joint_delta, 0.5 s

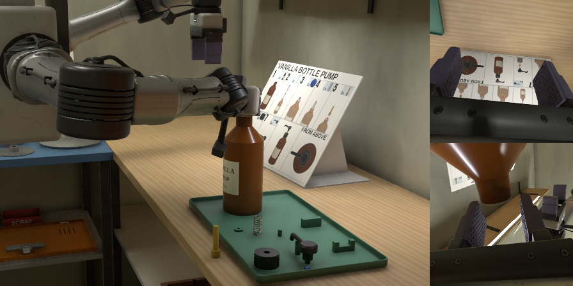R joints 98 87 -105 131 133 -15 -49, 442 -267 232, 55 79 -26, -82 57 0, 46. L joints 109 17 -86 99 110 -96 84, 449 -1 306, 0 0 -100, 0 100 0, 94. Torso joints 210. Base. Camera -35 -1460 443, 32 92 -22, 94 -33 1

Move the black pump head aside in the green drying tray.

R499569537465551352439500 L500500500499500500499500 B500500500
